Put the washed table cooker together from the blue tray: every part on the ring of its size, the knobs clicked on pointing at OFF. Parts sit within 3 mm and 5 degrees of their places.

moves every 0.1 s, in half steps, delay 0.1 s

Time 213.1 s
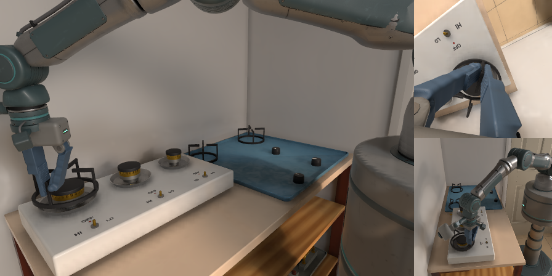C516 R420567379500600506400500499005e509467364

R504522499
R503516500
R503512500
R503506500
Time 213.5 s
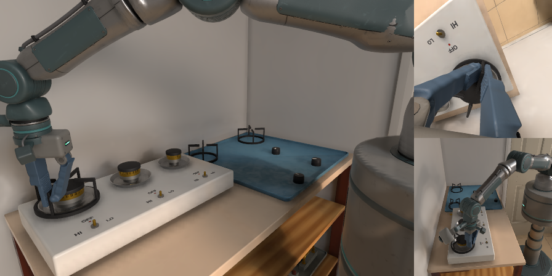C516 R420572379500600506400500499005e508470364

hold
hold
R504502499501500501512
hold
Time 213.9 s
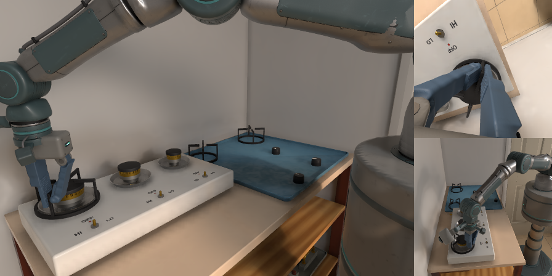C516 R420572379500600506400500499005e508471364

hold
hold
hold
hold
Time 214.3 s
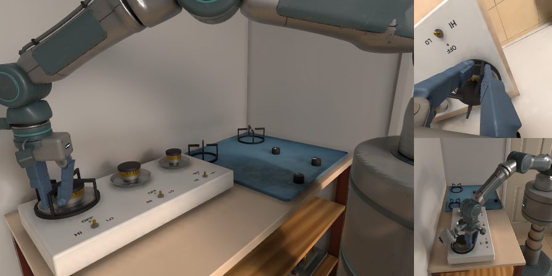C516 R420572379500600507400500499018e508470364

hold
R500484500
R500466500
R501436501
R510420507
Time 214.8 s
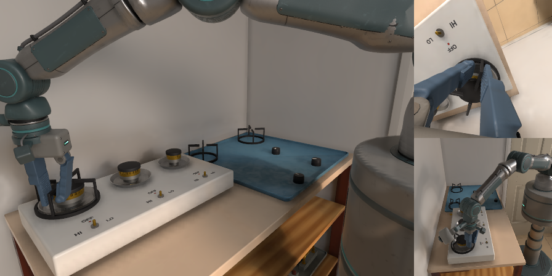C516 R420568379500600507400500499018e509467364

R526430528
R542458551503498500500
R556482573504498499500
R567496585504496499500
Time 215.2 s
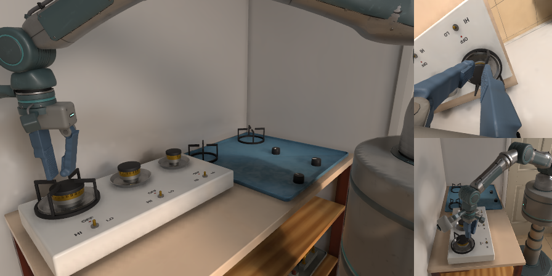C516 R424557385499600508400499498018e513458367

R573502591506496500500
R574502592506496500482
R574502592506498500500
R573502594507498499500
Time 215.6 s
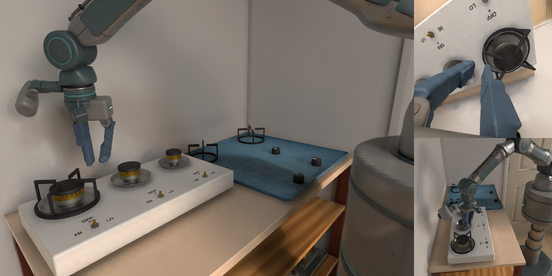C516 R440558406499599511400499495016e522445377

R573502594507496499500
R573504591507496499500
R574502592506496500500
R573502591506498500500
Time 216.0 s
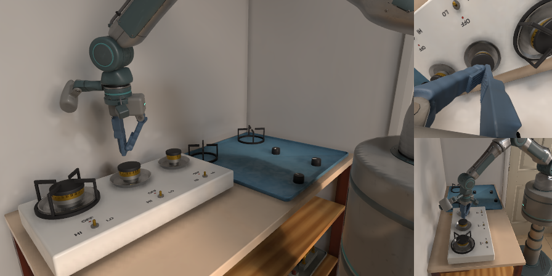C516 R454559425498599516400499493000e529439386

R573502594506498500500
R571504592507496499500
R573504594507496499500
R573502591507496499500
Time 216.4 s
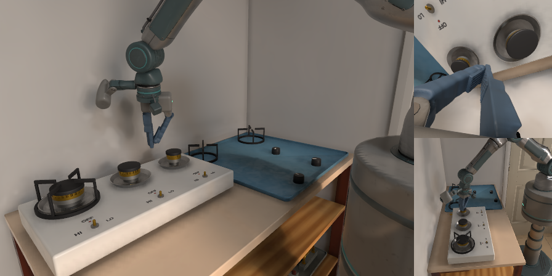C516 R469560445497598519401499490000e536437395

R573502591506496500500
R573502591506496500500
R573502594506498500500
R574502592506498500500
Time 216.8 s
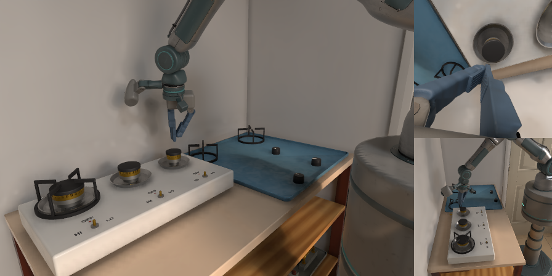C516 R483561464497597522401500487000e543436405

R574504592508496500500
R573502591
R573502591506498500500
R571502592507496502500
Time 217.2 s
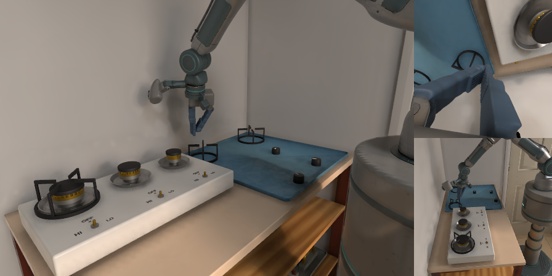C516 R498563483496596526401500485000e551438415

R571502592507496502500
R573502591506496500500
R573502591507498499500
R573502591508498500500
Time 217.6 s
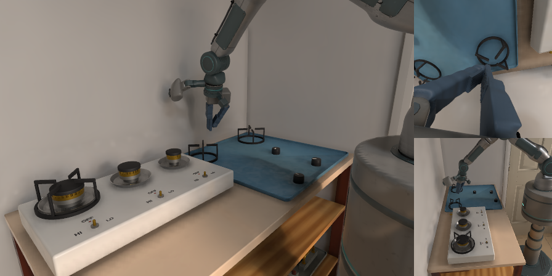C516 R513564503494595529402499482000e559441424

R571504592507496502500
R571502592506496500500
R571504589506496500500
R571502589507498502500
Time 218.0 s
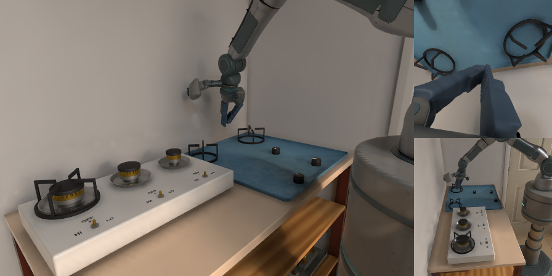C516 R527565522493594533402500479000e567448433

R571502589507498502500
R570502591507496502500
R570502591508496500500
R570502588508496500500
